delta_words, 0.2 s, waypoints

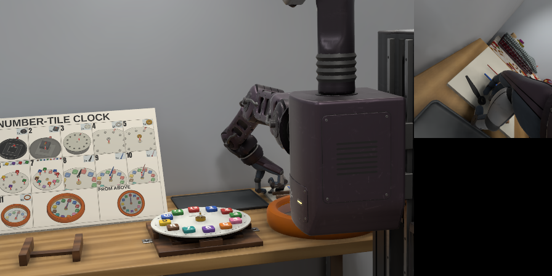R 158 491 1866, 0 100 -1, 98 0 18, 14, tips 14 21 91, 14 58 91, 5 37 62, -8 34 55, -18 33 50. Base. Camera 1276, -1 17 99, 100 4 0

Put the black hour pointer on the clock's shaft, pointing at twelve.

R down 1 tipaway 0 close 8t500505500i500493500m500500499r500499500l500499500 B500500500
